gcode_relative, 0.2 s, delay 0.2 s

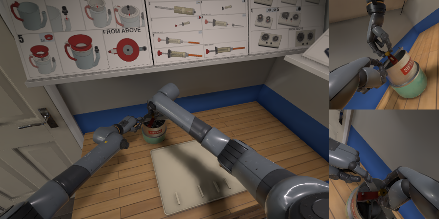R 739 -176 176, -1 2 -100, 97 26 0, 17, tips 17 31 123, 25 65 124, 6 64 124, -13 40 61. L 721 -71 119, 32 -34 -89, -61 64 -46, 0, tips 35 -77 94, 30 -110 121, 6 -40 65, -13 -37 60. Base. Camera 146 -28 743, 71 -25 -66, -33 -94 0

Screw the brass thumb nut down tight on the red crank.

T1 G91 G1 X0.9 Y0.5 Z-0.6 A0.0 B0.2 C-21.6 S2.1
T1 M100 (thumb) -0.4 -2.4 0.6
T1 M100 (index) 0.9 1.5 0.0
T1 M100 (ring) 0.0 1.0 -0.7
